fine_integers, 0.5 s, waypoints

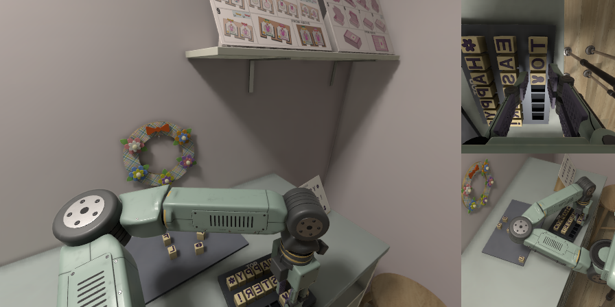R 400 -301 45, 0 0 -100, -99 13 0, 31. Base. Camera 235 -48 532, 78 -48 -41, -52 -85 0
39959,-30140,4532,20756,-23581,12,3052,0,0,0

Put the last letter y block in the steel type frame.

46462,-28199,8480,14168,-28032,50,3055,-2,1,2
